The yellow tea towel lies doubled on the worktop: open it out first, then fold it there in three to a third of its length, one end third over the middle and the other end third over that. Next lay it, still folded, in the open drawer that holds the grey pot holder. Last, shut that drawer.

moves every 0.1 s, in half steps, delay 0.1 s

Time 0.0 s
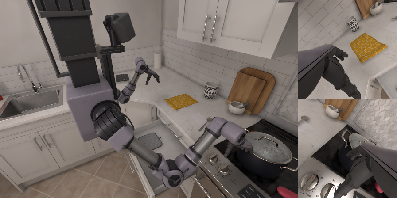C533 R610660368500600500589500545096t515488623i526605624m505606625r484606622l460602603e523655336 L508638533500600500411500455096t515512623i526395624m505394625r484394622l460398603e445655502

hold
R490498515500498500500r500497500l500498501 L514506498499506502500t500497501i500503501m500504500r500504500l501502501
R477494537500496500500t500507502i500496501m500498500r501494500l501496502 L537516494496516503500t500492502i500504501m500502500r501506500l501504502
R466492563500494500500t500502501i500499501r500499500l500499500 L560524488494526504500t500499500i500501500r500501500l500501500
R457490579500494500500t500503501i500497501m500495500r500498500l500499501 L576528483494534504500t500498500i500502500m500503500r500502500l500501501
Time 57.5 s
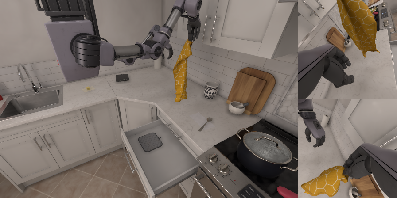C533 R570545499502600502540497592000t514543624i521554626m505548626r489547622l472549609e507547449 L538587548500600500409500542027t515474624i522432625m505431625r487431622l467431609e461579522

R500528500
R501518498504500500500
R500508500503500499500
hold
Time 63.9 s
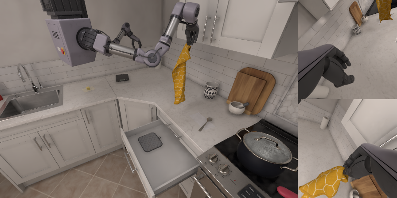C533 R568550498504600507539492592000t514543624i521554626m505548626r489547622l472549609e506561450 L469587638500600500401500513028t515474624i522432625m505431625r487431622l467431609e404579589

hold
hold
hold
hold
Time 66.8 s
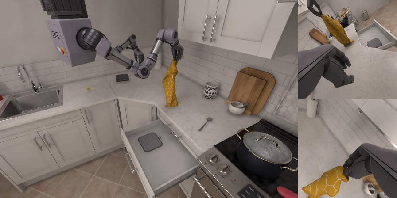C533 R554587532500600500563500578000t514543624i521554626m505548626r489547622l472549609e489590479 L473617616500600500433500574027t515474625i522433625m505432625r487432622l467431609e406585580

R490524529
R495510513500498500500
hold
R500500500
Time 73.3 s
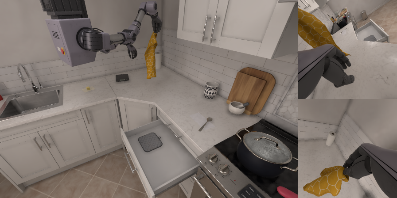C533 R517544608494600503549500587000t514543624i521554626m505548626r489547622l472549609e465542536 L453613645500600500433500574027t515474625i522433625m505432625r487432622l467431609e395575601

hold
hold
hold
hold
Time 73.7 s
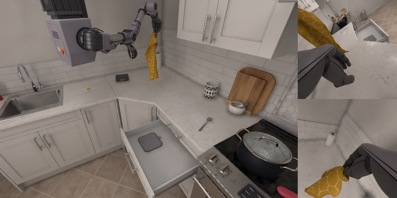C533 R517544608494600503549500587000t514543624i521554626m505548626r489547622l472549609e465542536 L453613645500600500433500574027t515474625i522433625m505432625r487432622l467431609e395575601

hold
hold
hold
hold
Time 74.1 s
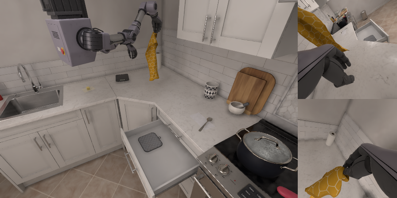C533 R517544608494600503549500587000t514543624i521554626m505548626r489547622l472549609e465542536 L453613645500600500433500574027t515474625i522433625m505432625r487432622l467431609e395575601

hold
hold
hold
hold
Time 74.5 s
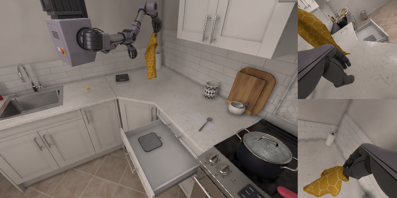C533 R517544608494600503549500587000t514543624i521554626m505548626r489547622l472549609e465542536 L453613645500600500433500574027t515474625i522433625m505432625r487432622l467431609e395575601

hold
hold
hold
hold
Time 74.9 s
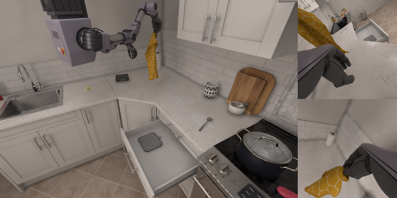C533 R517544608494600503549500587000t514543624i521554626m505548626r489547622l472549609e465542536 L453613645500600500433500574027t515474625i522433625m505432625r487432622l467431609e395575601

hold
hold
hold
hold
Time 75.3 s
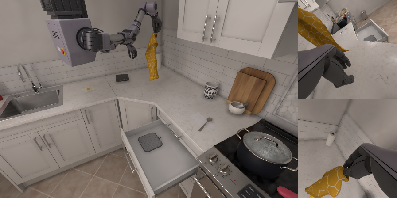C533 R517544608494600503549500587000t514543624i521554626m505548626r489547622l472549609e465542536 L453613645500600500433500574027t515474625i522433625m505432625r487432622l467431609e395575601

hold
hold
hold
hold
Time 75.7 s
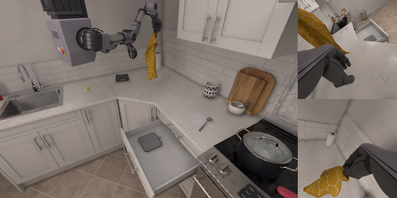C533 R517544608494600503549500587000t514543624i521554626m505548626r489547622l472549609e465542536 L453613645500600500433500574027t515474625i522433625m505432625r487432622l467431609e395575601

hold
hold
hold
hold
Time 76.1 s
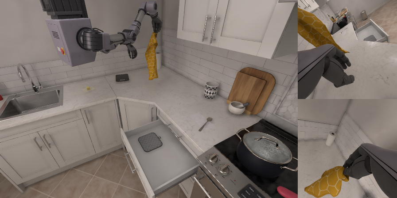C533 R517544608494600503549500587000t514543624i521554626m505548626r489547622l472549609e465542536 L453613645500600500433500574027t515474625i522433625m505432625r487432622l467431609e395575601

hold
hold
hold
hold
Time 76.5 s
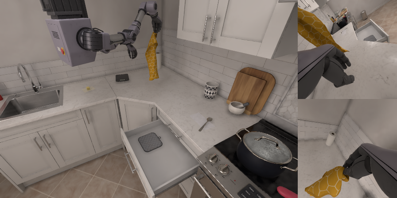C533 R517544608494600503549500587000t514543624i521554626m505548626r489547622l472549609e465542536 L453613645500600500433500574027t515474625i522433625m505432625r487432622l467431609e395575601

hold
hold
hold
hold
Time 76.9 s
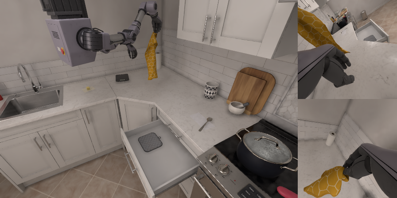C533 R517544608494600503549500587000t514543624i521554626m505548626r489547622l472549609e465542536 L453613645500600500433500574027t515474625i522433625m505432625r487432622l467431609e395575601

hold
hold
hold
hold
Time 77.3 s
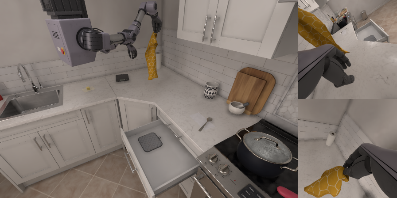C533 R517544608494600503549500587000t514543624i521554626m505548626r489547622l472549609e465542536 L453613645500600500433500574027t515474625i522433625m505432625r487432622l467431609e395575601

hold
hold
hold
hold
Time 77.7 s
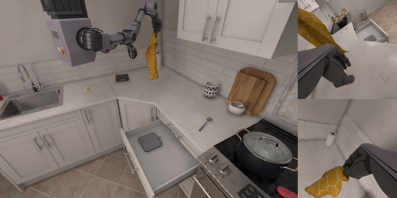C533 R517544608494600503549500587000t514543624i521554626m505548626r489547622l472549609e465542536 L453613645500600500433500574027t515474625i522433625m505432625r487432622l467431609e395575601

hold
hold
hold
hold
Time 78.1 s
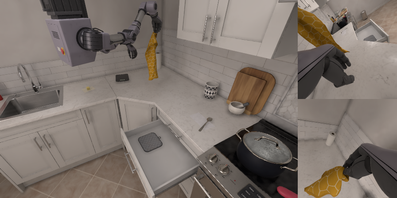C533 R517544608494600503549500587000t514543624i521554626m505548626r489547622l472549609e465542536 L453613645500600500433500574027t515474625i522433625m505432625r487432622l467431609e395575601

hold
hold
hold
hold
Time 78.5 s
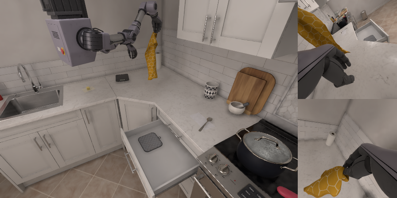C533 R517544608494600503549500587000t514543624i521554626m505548626r489547622l472549609e465542536 L453613645500600500433500574027t515474625i522433625m505432625r487432622l467431609e395575601

R500514500
R500530500500498500500
R500546500500496500500
R500550500500494500500
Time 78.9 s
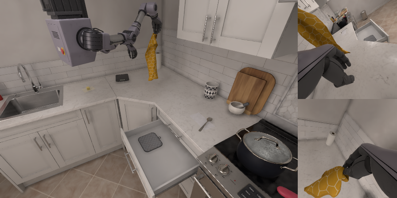C533 R517547608494600503548500588000t514543624i521554626m505548626r489547622l472549609e465544536 L453613645500600500433500574027t515474625i522433625m505432625r487432622l467431609e395575601

R500554500
R500554500500496500500
R501556498501496498500
R503550495501496498500
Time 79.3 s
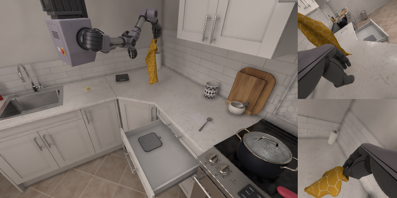C533 R517559607494600503545500589000t514543624i521554626m505548626r489547622l472549609e463555535 L453613645500600500433500574027t515474625i522433625m505432625r487432622l467431609e395575601

R508544484499498497500
R514538471497502496500
R520536461497506496500
R522532457497506496500
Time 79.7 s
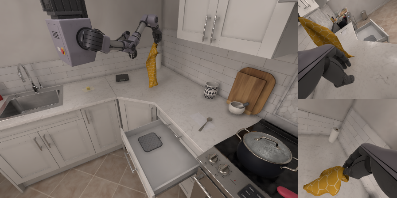C533 R518567604496600502544499590000t514543624i521554626m505548626r489547622l472549609e462561533 L453612645500600500433500575027t515474625i522433625m505432625r487432622l467431609e395575601

R523530455497506496500
R524532454496504495500
R524534454497502496500
R525536450
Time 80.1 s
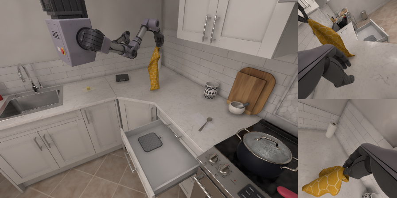C533 R524575594500600500548500588000t514543624i521554626m505548626r489547622l472549609e463572528 L453613645500600500433500574027t515474625i522433625m505432625r487432622l467431609e395575601

R527540447
R526538448
R527540447
R527538447 L501502498
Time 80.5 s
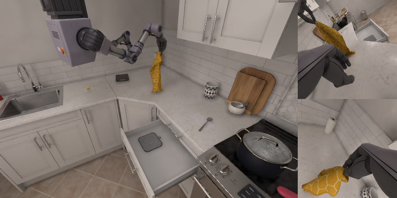C533 R528582584500600500548500588000t514543624i521554626m505548626r489547622l472549609e465578523 L453613645500600500433500574027t515474625i522433625m505432625r487432622l467431609e395575601

R527540447 L509506491
R527540447 L517512484
R527544447 L524518474
R526546448500502500500 L527522469
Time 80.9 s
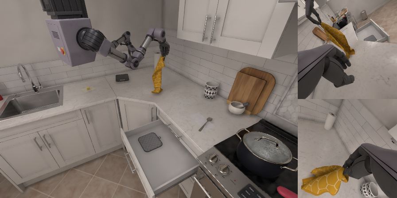C533 R534590573500600500548500588000t514543624i521554626m505548626r489547622l472549609e469586514 L455614644500600500433500575027t515474625i522433625m505432625r487432622l467431609e396576599

R526548448 L531524466
R525550450 L531524466
R525552450 L531524466
R526554448 L531524466
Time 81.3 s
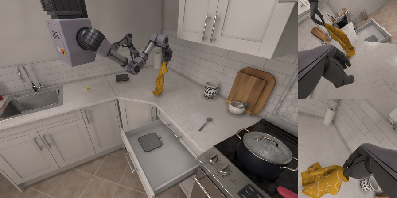C533 R539600562500600500549500587000t514543624i521554626m505548626r489547622l472549609e472593503 L461618637500600500433500574027t515474625i522433625m505432625r487432622l467431609e399578595

R526552448 L531524466
R526552448 L531524466500498500500
R525552450 L530524468
R524548454 L529522470
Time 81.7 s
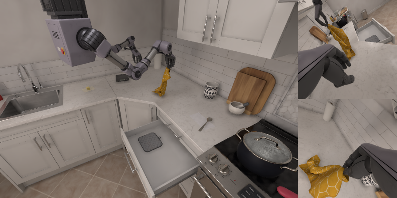C533 R545611552500600500549500587000t514543624i521554626m505548626r489547622l472549609e474599491 L467624630500600500433500574027t515474625i522433625m505432625r487432622l467431609e402581590

R519540463 L523516476
R514528471 L516512481
R507516486
R503504495
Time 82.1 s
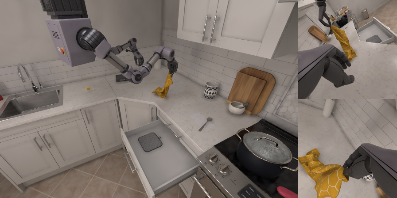C533 R549619543500600500549500587000t514543624i521554626m505548626r489547622l472549609e476601482 L472627625500600500433500574027t515474625i522433625m505432625r487432622l467431609e405581586

R500500500 L500500500
hold
hold
hold
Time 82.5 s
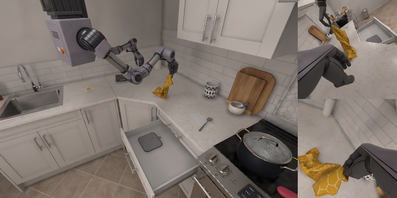C533 R549620543500600500549500587000t514543624i521554626m505548626r489547622l472549609e476602481 L472627624500600500433500574027t515474625i522433625m505432625r487432622l467431609e405581586

hold
hold
hold
hold
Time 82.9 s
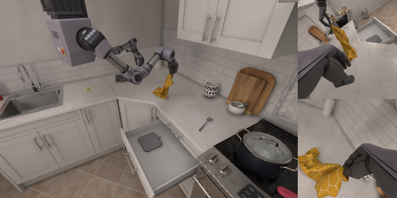C533 R549620543500600500549500587000t514543624i521554626m505548626r489547622l472549609e476602481 L472627624500600500433500574027t515474625i522433625m505432625r487432622l467431609e405581586

hold
hold
hold
hold
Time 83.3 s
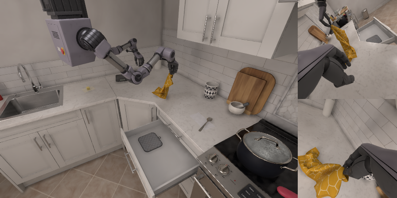C533 R549620543500600500549500587000t514543624i521554626m505548626r489547622l472549609e476602481 L472627624500600500433500574027t515474625i522433625m505432625r487432622l467431609e405581586

hold
hold
hold
hold
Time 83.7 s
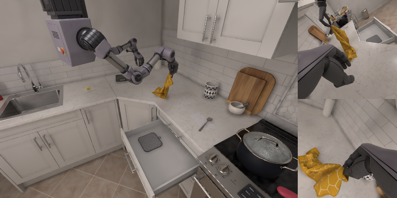C533 R549620543500600500549500587000t514543624i521554626m505548626r489547622l472549609e476602481 L472627624500600500433500574027t515474625i522433625m505432625r487432622l467431609e405581586

hold
hold
hold
hold
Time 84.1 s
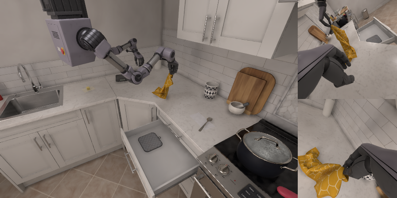C533 R549620543500600500549500587000t514543624i521554626m505548626r489547622l472549609e476602481 L472627624500600500433500574027t515474625i522433625m505432625r487432622l467431609e405581586

hold
hold
hold
hold
R506516488
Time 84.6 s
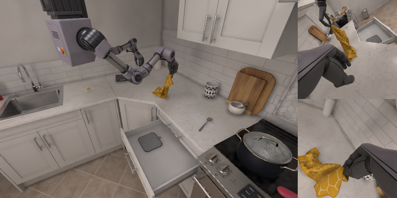C533 R549620543500600500549500587000t514543624i521554626m505548626r489547622l472549609e476602481 L472627624500600500433500574027t515474625i522433625m505432625r487432622l467431609e405581586

R513536475
R517552462498502499500
R520556461500504500500
R522560457500504500500
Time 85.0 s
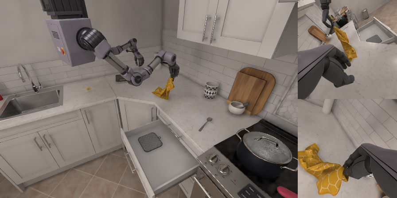C533 R552628537500600500549500587000t514543624i521554626m505548626r489547622l472549609e476603477 L472627624500600500433500574027t515474625i522433625m505432625r487432622l467431609e405581586

R522560457500504500500
R522560457
R521560459500504500500
R520558461
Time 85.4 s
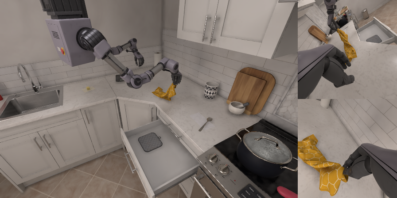C533 R557642527500600500552500585000t514543624i521554626m505548626r489547622l472549609e476604468 L472627624500600500433500574027t515474625i522433625m505432625r487432622l467431609e405581586

R518558464
R517558466
R516558468
R516558468
